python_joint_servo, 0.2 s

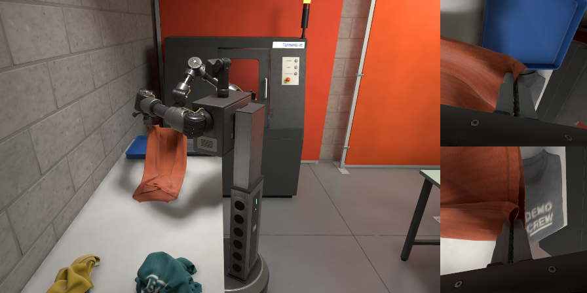R joints 122 5 -128 121 -73 5 -14, 481 -210 263, 23 -41 -88, 43 -77 47, 3. L joints 98 -7 -102 52 -56 13 5, 671 -105 263, 23 -41 -88, 43 -77 47, 4. Torso joints 797. Base. Camera -676 1376 934, 44 -81 -39, -88 -48 1
right.servo_j([2.131, 0.096, -2.241, 2.113, -1.272, 0.095, -0.248])
right.gripper.move(0.003)
left.servo_j([1.708, -0.128, -1.783, 0.901, -0.972, 0.232, 0.082])
left.gripper.move(0.004)
torso.move(0.797)
base.move(0.000, 0.000, 0.000)

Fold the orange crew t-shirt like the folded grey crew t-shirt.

right.servo_j([2.200, 0.059, -2.284, 2.121, -1.296, 0.118, -0.254])
right.gripper.move(0.000)
left.servo_j([1.716, -0.107, -1.736, 0.925, -0.915, 0.204, 0.092])
left.gripper.move(0.000)
